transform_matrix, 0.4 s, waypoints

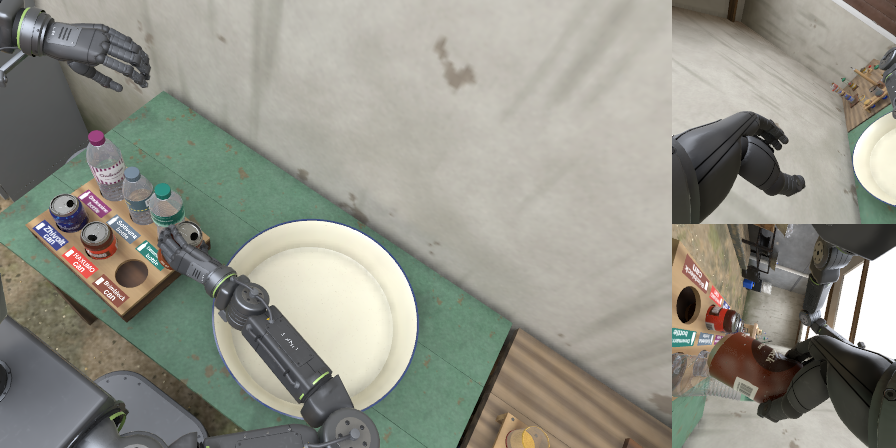R 422 30 231, 62 70 -35, -59 71 37, 59, tips 16 5 105, 17 77 105, 3 77 106, -11 74 102, -23 74 92. L 473 151 540, 43 -45 -79, -27 77 -58, 45, tips 13 -10 104, 17 -69 105, 3 -68 105, -10 -68 102, -23 -70 92. Base. Camera 137 -333 1119, 49 14 -86, 54 -82 18
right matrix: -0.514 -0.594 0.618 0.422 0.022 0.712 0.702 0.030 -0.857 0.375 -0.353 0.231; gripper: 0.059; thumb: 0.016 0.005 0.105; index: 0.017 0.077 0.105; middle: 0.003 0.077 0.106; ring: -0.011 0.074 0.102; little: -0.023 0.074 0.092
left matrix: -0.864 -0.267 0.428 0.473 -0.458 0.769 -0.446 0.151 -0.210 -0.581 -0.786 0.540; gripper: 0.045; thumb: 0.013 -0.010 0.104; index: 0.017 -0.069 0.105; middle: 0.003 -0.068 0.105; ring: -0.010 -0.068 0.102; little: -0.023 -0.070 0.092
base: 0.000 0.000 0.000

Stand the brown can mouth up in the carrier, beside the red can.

right matrix: -0.208 -0.819 0.535 0.353 -0.228 0.573 0.788 0.112 -0.951 0.041 -0.306 0.231; gripper: 0.044; thumb: 0.016 0.017 0.105; index: 0.017 0.070 0.105; middle: 0.003 0.074 0.106; ring: -0.010 0.073 0.102; little: -0.023 0.074 0.091
left matrix: -0.864 -0.267 0.427 0.473 -0.458 0.769 -0.446 0.151 -0.210 -0.581 -0.786 0.540; thumb: 0.013 -0.011 0.104
